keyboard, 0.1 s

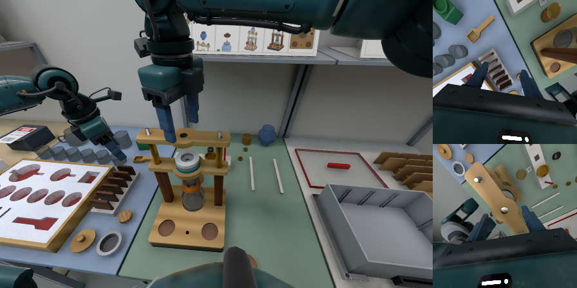R -69 181 282, -1 100 0, 45 0 89, 69. L -294 314 361, 16 98 13, 65 -1 -76, 68. Base. Head 6 39. Camera 1276, 0 63 78, 100 0 0

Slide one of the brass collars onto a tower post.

R> d9 r14 w2 e1
